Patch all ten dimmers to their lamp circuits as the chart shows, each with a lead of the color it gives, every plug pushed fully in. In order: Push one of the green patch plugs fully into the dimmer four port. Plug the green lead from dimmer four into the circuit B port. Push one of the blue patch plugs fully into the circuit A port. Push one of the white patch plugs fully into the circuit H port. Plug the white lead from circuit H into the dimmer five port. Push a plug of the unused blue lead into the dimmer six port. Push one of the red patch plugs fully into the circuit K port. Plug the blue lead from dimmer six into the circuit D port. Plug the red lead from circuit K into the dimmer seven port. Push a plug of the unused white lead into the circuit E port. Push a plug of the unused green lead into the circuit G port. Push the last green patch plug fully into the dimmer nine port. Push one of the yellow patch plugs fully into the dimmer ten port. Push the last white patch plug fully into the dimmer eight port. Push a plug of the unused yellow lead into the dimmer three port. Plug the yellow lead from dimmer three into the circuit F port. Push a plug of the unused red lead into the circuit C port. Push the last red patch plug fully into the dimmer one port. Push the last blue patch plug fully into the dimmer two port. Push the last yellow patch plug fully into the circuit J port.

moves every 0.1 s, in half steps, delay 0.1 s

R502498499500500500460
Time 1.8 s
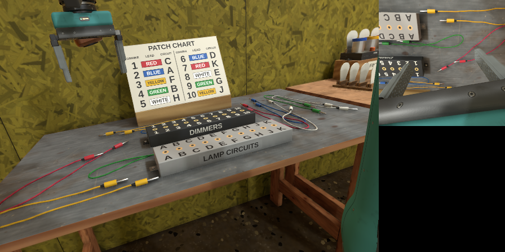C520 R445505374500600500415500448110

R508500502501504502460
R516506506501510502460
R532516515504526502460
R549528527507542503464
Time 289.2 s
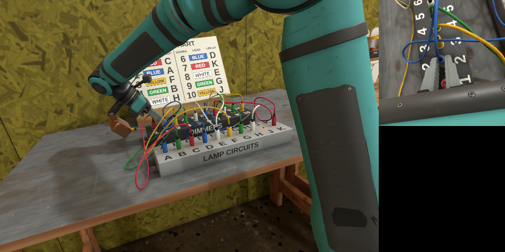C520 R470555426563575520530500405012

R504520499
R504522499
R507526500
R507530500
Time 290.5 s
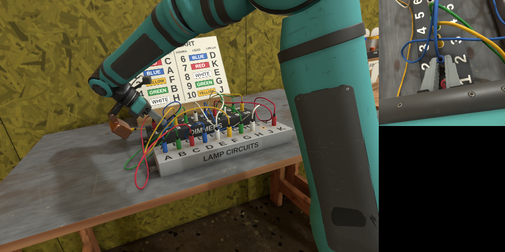C520 R470556426563575520530500405016

hold
R499492498
R492478498
R481456496499502506500
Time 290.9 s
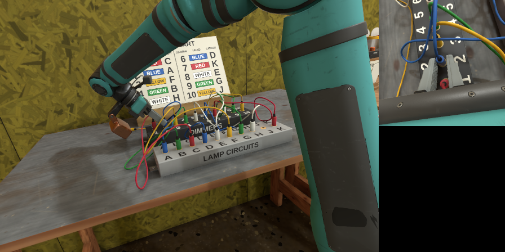C520 R470556426563575520530500405018

R471432495496504515500
R463414503491508530500
R460408512488514547500
R448418534485518560500
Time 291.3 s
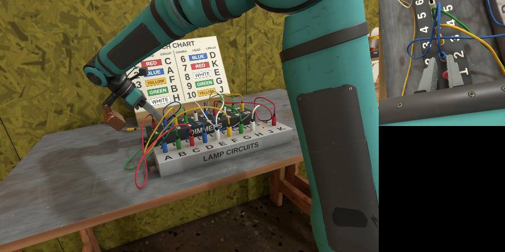C520 R466548426558579517528500404018

R431434555485524568500
R409458577488528568500
R395482591489530567500
R390512594494532567500
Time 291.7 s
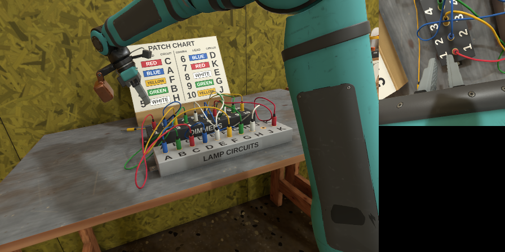C520 R456537433530595505517500401018

R395542591496532570500
R409568580499532570500
R423586565502530568500
R444586549504526560500
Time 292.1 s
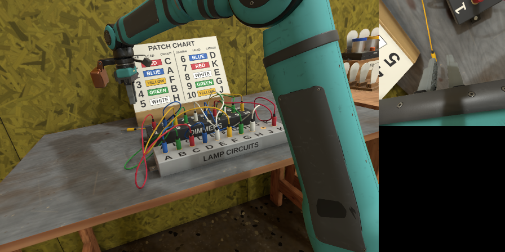C520 R438543448490600500498499400018

R462572533504518545500
R479548519504512531500
hold
R497512502
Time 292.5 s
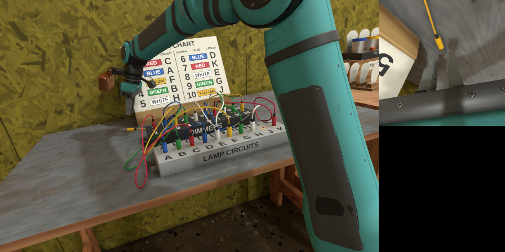C520 R431553454467594503488499401018

hold
hold
R502498499
hold
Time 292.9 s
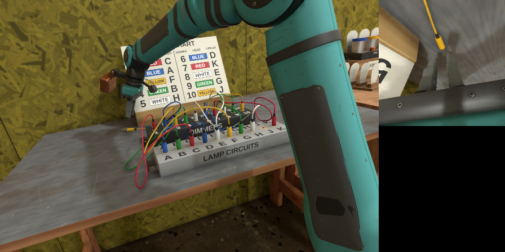C520 R431555454465594504488499401018

hold
hold
R501496497
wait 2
R501506497501500509507
R499516498502498518500
R496540498504496536500
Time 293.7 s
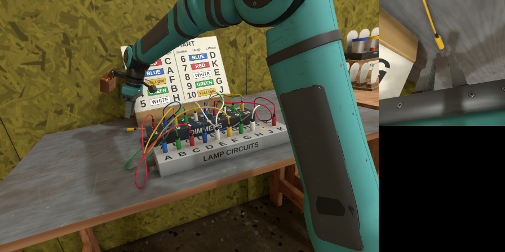C520 R431555454463593504488499401025

R495558496506494549500
R496566498508496548500
R501562497507498539500
R502548499504500524500
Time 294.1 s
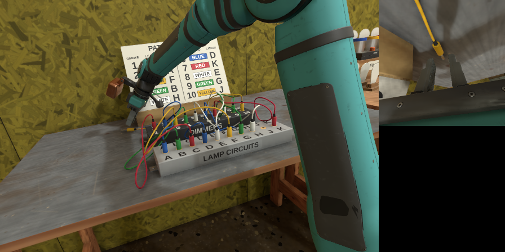C520 R430564453443582505491500400025

R502534499503500515500
R500518500500500507500
R502506499
hold
